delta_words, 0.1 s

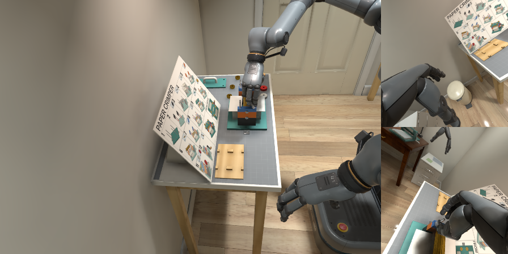R 152 668 808, -4 100 -5, -40 -6 -91, 24, tips 17 27 123, 25 67 125, 6 67 125, -13 40 66. L 197 611 333, 0 100 0, 100 0 -9, 96, tips 17 13 122, 29 -106 123, 6 -107 125, -18 -107 121. Base. Camera 1609, -9 69 72, 99 14 0

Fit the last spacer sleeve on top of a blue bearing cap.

R up 29 tipaway 0 open 1t500499500i500500500m500501500r500500501 L right 0 B500500500
